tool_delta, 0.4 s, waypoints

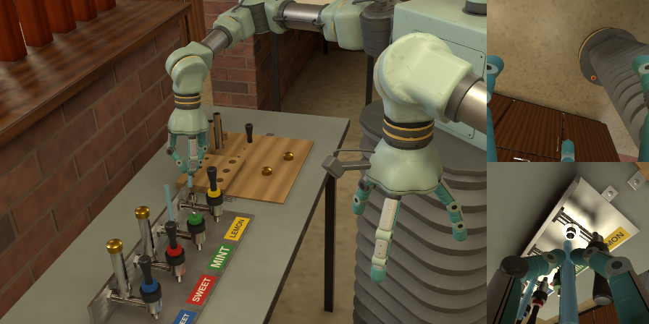R -173 699 1169, -7 98 -19, 98 2 -21, 6, tips 0 -11 146, 10 6 146, -10 6 146. L 178 496 621, 0 100 0, -50 0 87, 142, tips 0 82 147, 71 -41 147, -71 -41 147. Base. Camera 849, -3 51 86, 100 6 0

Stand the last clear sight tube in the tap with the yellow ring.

R500501507500500501494t500509495i488493493m512493493 L499500500500500500500 B500500500
